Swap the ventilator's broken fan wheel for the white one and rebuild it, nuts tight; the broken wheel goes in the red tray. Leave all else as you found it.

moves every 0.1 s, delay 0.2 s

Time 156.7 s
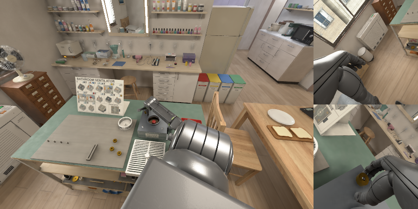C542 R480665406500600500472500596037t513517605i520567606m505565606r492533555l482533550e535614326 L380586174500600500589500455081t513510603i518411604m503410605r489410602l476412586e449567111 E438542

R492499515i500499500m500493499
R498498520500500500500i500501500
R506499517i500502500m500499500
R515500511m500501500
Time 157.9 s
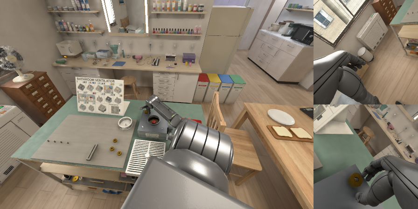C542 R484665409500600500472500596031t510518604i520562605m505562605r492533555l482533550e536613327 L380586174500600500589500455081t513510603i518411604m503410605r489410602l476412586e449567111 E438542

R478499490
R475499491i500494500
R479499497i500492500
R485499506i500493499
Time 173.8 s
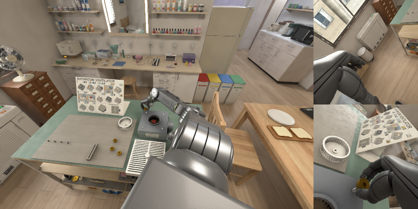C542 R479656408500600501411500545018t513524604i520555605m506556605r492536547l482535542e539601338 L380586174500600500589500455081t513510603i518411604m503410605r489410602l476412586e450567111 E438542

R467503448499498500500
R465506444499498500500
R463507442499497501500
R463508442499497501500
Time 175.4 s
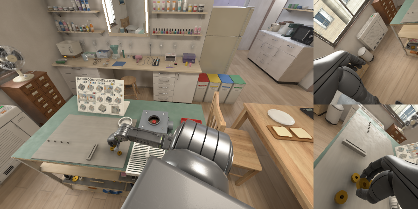C542 R435673340500600500407500536018t513524604i520555605m506556605r492536547l482535542e530623315 L380586174500600500589500455081t513510603i518411604m503410605r489410602l476412586e450567111 E438542

R489526482
R496522491
R500517497
R501513499
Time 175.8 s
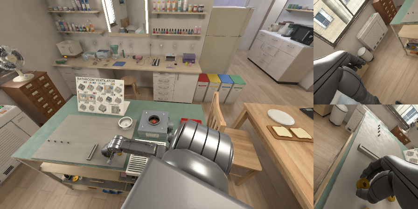C542 R429683330501600500406501534018t513524604i520555605m506556605r492536547l482535542e523628307 L380587174500600500589500455081t513510603i518411604m503410605r489410602l476412586e450567111 E438542

R501508500
R501504501500500501500
hold
Ri498489497m499485493
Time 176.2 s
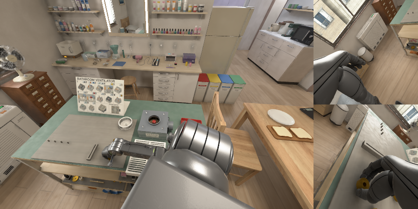C542 R428686330500600500406500534018t513524604i520555605m506556605r492536547l482535542e522628306 L380586174500600500589500455081t513510603i518411604m503410605r489410602l476412586e450567111 E438542

hold
hold
R501499500
Rt501521492i499491497m500488495
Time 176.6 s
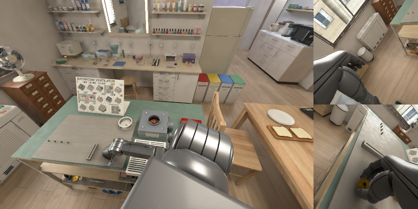C542 R428686330500600500406500534018t513524604i520555605m505556605r492536547l482535542e522628306 L380587174500600500589500455081t513510603i518411604m503410605r489410602l476412586e450567111 E438542

Rt500507498i500497499m500496498
Rt500499500i500501500m500501500
Rt500499500
Rt500499500i499502500m500502500
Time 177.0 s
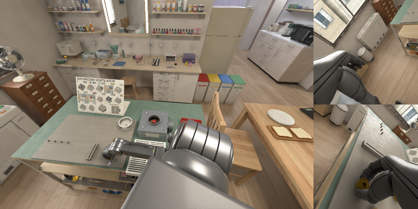C542 R428686330500600500406500534020t513523604i520555605m506556605r492536547l482535542e522628306 L380587174500600500589500455081t513510603i518411604m503410605r489410602l476412586e450567111 E438542

Rt500499500i500502500m500502500
Rt500494500i500506500m500506500r500500501l500499501
Rt500492500i500508500m500507500r500498503l501498502
Ri500505500m500505500r500499505l500499503
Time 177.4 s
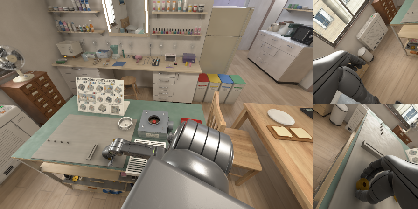C542 R428686330500600500406500534027t513520605i520559605m505560605r492536547l482535543e522628306 L380587174500600500589500455081t513510603i518411604m503410605r489410602l476412586e450567111 E438542

Rt500497500m500502500r500499503l500499503
Rr500500502l500499505
Rr500500502
hold
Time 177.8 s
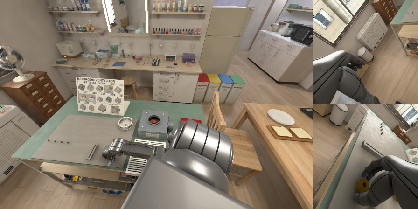C542 R428686330500600500406500534038t512514605i520564605m505565605r492534551l482533547e522628306 L380587174500600500589500455081t513510603i518411604m503410605r489410602l476412586e450567111 E438542

Rr500500502
Rr500500502l500500501
hold
hold
Rr500500501
hold
R502500501
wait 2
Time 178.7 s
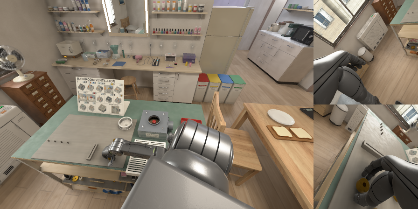C542 R429686330500600500406500534038t512514605i520564605m505565605r492534555l482532550e522628306 L380587174500600500589500455081t513510603i518411604m503410605r489410602l476412586e450567111 E438542

hold
R501492500
R501484500
R501475500
R501470500
R501470500
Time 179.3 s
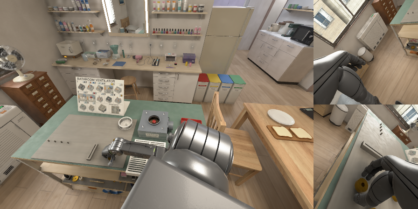C542 R429683330500600500406500534038t513514605i520564605m505565605r492534555l482532550e523628307 L380587174500600500589500455081t513510603i518411604m503410605r489410602l476412586e450567111 E438542

R501474500
R501483500
hold
hold
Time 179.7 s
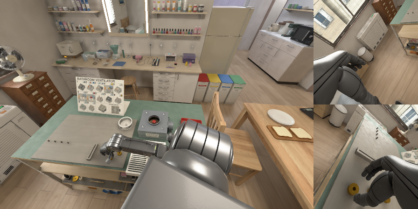C542 R429674330500600500406500534038t513514605i520564605m505565605r492534555l482532550e524627309 L380587174500600500589500455081t513510603i518411604m503410605r489410602l476412586e450567111 E438542

hold
hold
Rt500499500i500503500
Rt500488501i500515499m500508500r500499504l501500501
Rt499471497i499531494m499519499r499507525l501500513
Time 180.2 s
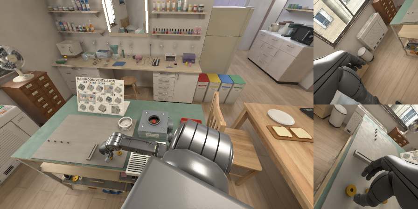C542 R429673330500600500406500534038t513514605i520565605m505565605r492534555l482532550e524627309 L380587174500600500589500455081t513510603i518411604m503410605r489410602l476412586e450567111 E438542

Rt500462488i498537488m499534492r495538541l497518534
Rt499468485i498530486m498537486r498571528l492552533
Rt499481487i499517489r499564510l492572505
Rt501492492m499513491r501539494l494555486
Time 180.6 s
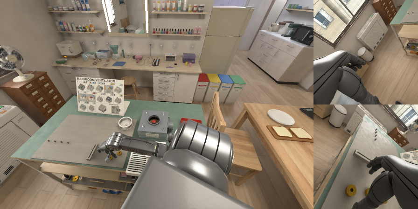C542 R429673330500600500406500534080t512477597i518603595m504597599r489568597l479549585e524627309 L380587174500600500589500455081t513510603i518411604m503410605r489410602l476412586e450567111 E438542

Rm500505497r501516492l500522486
Rr500508495l501505494
R504498503t500505505i500495505m500494505r500496504l502495505
R509495508500502500500t500510509i500489509m500489509r500495504
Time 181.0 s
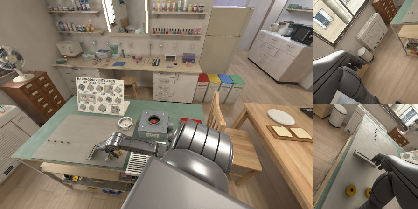C542 R429673330500600500406500534080t513469589i518610589m504611591r490609589l475602574e524627309 L380587174500600500589500455081t513510603i518411604m503410605r489410602l476412586e450567111 E438542

R518490516500504500500t500507507i500498502m500498501l500499501
R526485523500505500500t500499499i500498501m500499501r500497502l500499501
R535481531500507501500t500499499i500496502m500496502r500496503
R541478537500508501500i500495504m500495504
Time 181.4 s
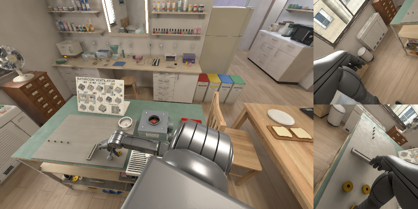C542 R432671333500600500407500536080t513477597i518604595m504605596r490604593l476598578e526626310 L380587174500600500589500455081t513510603i518411604m503410605r489410602l476412586e450567111 E438542

R546475540500510500500t500503502m500496503e535487512
R548474542501510500500t500503502
R549476543501510500500t500504502i500497502m500498501
R550479545501510500500t500512505i499492503m500495501
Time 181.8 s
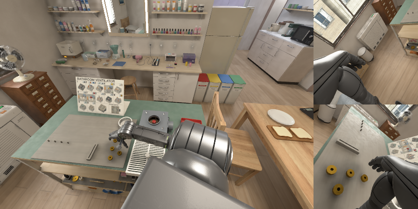C542 R444664345499600500411499545080t513477596i518600598m504600599r490600596l476597579e537623314 L380586174500600500589500455081t513510603i518411604m503410605r489410602l476412586e450567111 E438542

R550484546500510500500t500502501i500499500m500499500
R551489546500511500500t500498499i500502498m500501499
R552493546500511500500t500495498m500503499
R553495546501510500500i500502499
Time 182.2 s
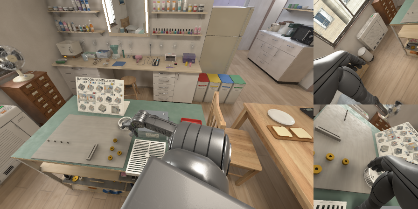C542 R462657361499600501417498556080t513482599i518597599m504598600r490600596l476597579e551615318 L380586174500600500589500454081t513510603i518411604m503410605r489410602l476412586e450567111 E438542

R553495547501510500500
R552495546501510500500
R549496544501510500500
R544496539501509500500
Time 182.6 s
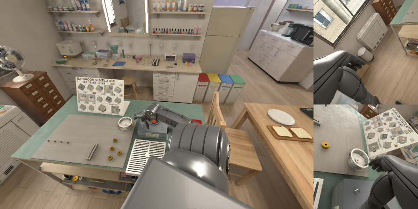C542 R477656375498600501423498564080t513480598i518599598m504600599r490600596l476597579e557610319 L380586174500600500589500454081t513510603i518411604m503410605r489410602l476412586e449567111 E438542

R537497533501507500500
R528497525501506500500
R519498516
R510499508
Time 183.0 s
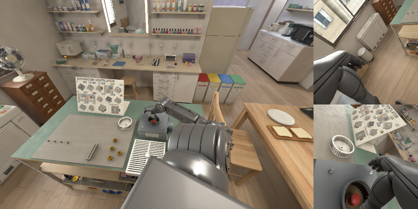C542 R490655388498600502429497571080t513480598i518599598m504600599r490600596l476597579e562606320 L380586174500600500589500455081t513510603i518411604m503410605r489410602l476412586e449567111 E438542

R505499503
hold
hold
hold
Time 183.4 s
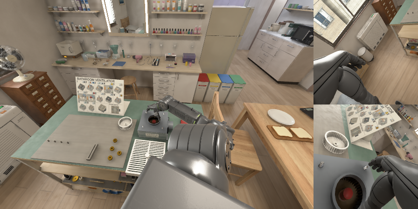C542 R494654391498600502431497573080t513480598i518599598m504600599r490600596l476597579e563605320 L380586174500600500589500455081t513510603i518411604m503410605r489410602l476412586e449567111 E438542

hold
hold
R500500499
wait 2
R500508499
R500516499
R500524499
R500528499
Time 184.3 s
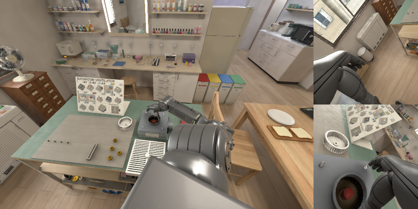C542 R494656391498600502431497573080t513480598i518599598m504600599r490600596l476597579e562606320 L380586174500600500589500455081t513510603i518411604m503410605r489410602l476412586e449567111 E438542

R501526499
R500522499
R501514499
hold
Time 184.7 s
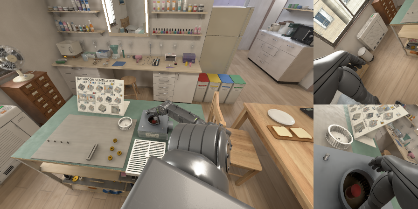C542 R494665391498600502431497573080t513480598i518599598m504600599r490600596l476597579e560608319 L380586174500600500589500455081t513510603i518411604m503410605r489410602l476412586e449567111 E438542

hold
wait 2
Rt500504503i500496503m500495503r500495503l500495504
hold
Rt500504502i500495503m500495503r500495503
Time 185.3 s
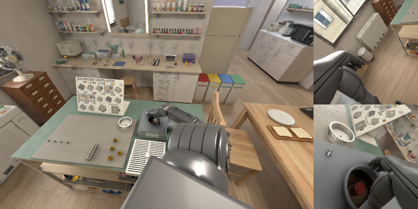C542 R494667390498600502431497573080t513480598i518599598m504600599r490600596l476597579e560609319 L380586174500600500589500455081t513510603i518411604m503410605r489410602l476412586e449567111 E438542

Ri500494504m500496503r500495503l500496503
Ri500495503m500496503r500495503l500496503
Rt500502501i500494503m500495503r500495502l501495504
Rt500503502i500498501m500494502r500495501l501495503
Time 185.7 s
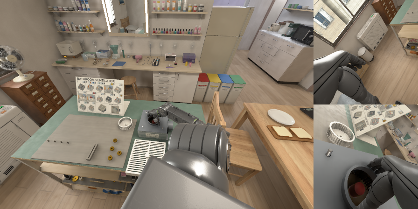C542 R494667390498600502431497573080t513484600i518594602m504594603r490594600l476592583e560609319 L380586174500600500589500455081t513510603i518411604m503410605r489410602l476412586e449567111 E438542

Rt500505502m500493500r500495500
Rt500501501m500493500r500494500
Rt500502501i500498501m499500500r500497500l500498501
Rt500517504i500491503m500497501r500497501
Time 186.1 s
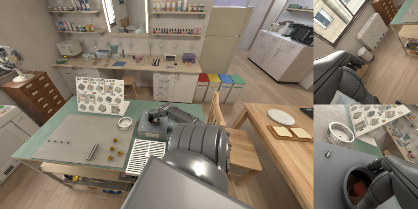C542 R494666391498600503431497573080t513485601i518591604m504590605r490588602l477586587e560609319 L380586174500600500589500455081t513510603i518411604m503410605r489410602l476412586e449567111 E438542

Rt500533504i499484504m500493501r500496501
Rt501543502i499478504m500488501r500494501
Rm500487501
R500498501t499538501i499477504r500492501
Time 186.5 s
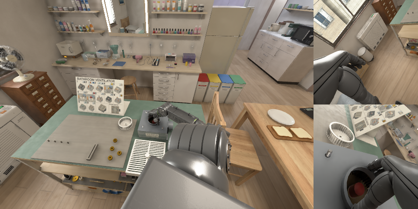C542 R494666390498600502431497573080t513488602i518590604m503590605r490586602l477584588e560609319 L380586174500600500589500455081t513510603i518411604m503410605r489410602l476412586e449567111 E438542

R500491501
R500484501m501486501
R501478500
R501475499
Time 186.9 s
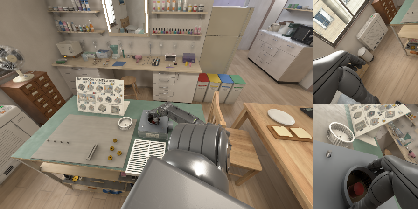C542 R494665390498600502431497573080t514490603i518589604m503590605r489586602l477584588e560608319 L380586174500600500589500455081t513510603i518411604m503410605r489410602l476412586e449567111 E438542

R501474499
R499474494t497537501r501492501
R498475485
R496481470
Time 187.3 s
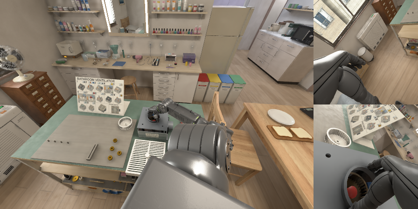C542 R494658390498600502431497573080t514490603i518589604m503590605r489586602l477584588e562606320 L380586174500600500589500455081t513510603i518411604m503410605r489410602l476412586e449567111 E438542

R494490454
R492499441
R490504433
R489506429499500500500
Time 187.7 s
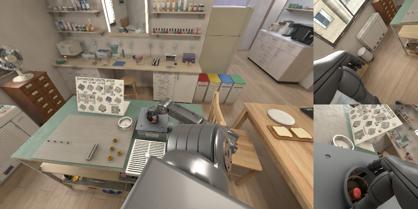C542 R492653377498600503431497573080t512489603i518589604m503590605r489587602l477584588e567608313 L380586174500600500589500455081t513510603i518411604m503410605r489410602l476412586e449567111 E438542

R489507428
R489509428
R489510428
R489516433
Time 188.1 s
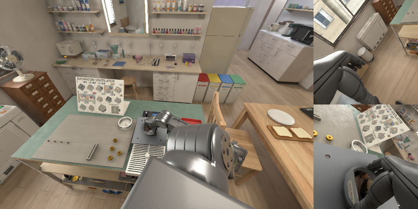C542 R489655358498600502431497573080t512489603i518589604m503590605r489587602l477584588e569612302 L380586174500600500589500455081t513510603i518411604m503410605r489410602l476412586e449567111 E438542

R491528441t499536502m502485502r501491502
R493539454
R495545469
R497542482
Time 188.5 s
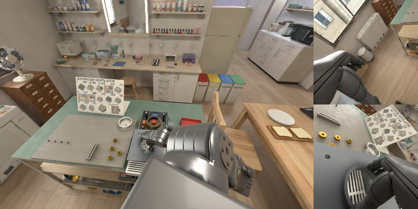C542 R485663335498600502432497573080t512489603i518589604m504590605r490586602l477584588e568617282 L380586174500600500589500455081t513510603i518411604m503410605r489410602l476412586e449567112 E438542

R499534492t500537502i498479504m501487501r501493501
R500525497
R501518499
R501511500
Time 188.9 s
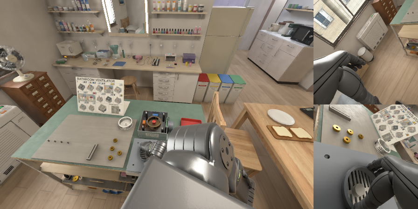C542 R485675330498600502431497573080t512488603i518589604m504590605r490586602l477584588e566619276 L380586174500600500589500455081t513510603i518411604m503410605r489410602l476412586e449567112 E438542

R501506500
Rt501536502m501486501
hold
hold
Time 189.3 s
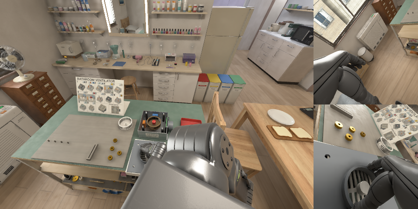C542 R484678331498600502431497573080t512489603i518590604m503590605r490587602l477584588e565620277 L380586174500600500589500455081t513510603i518411604m503410605r489410602l476412586e449567112 E438542

hold
Rt500518503i499489503m500493501r500496501
Rt500501500i500499500m500499500r500499500
Rt500499500i500501500m500501500r500501500l500501499
Rt500499500i500501499m500501499r500502500l500502499
Rt500499500i500502499m500502499r500502500l500503498
Rt500499499i500502498m500503498r500503500l500503498
Rt501493496i500508495m500509495r500508496l500509494
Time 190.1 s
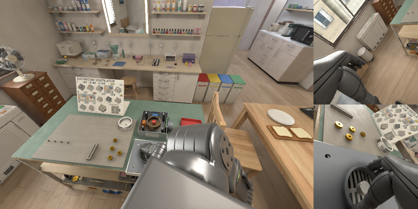C542 R485678330498600502431497573080t511486602i518592603m503592604r489589602l477586587e565620276 L380586174500600500589500455081t513510603i518411604m503410605r489410602l476412586e449567112 E438542

Rt499490493i500509494m500511492r500510495l500510493
Rt499491494i500506497m500506496r500508495l500509493
Rt501498498i500501499m500500499l500504497
Rt501501501i500499501m500498502
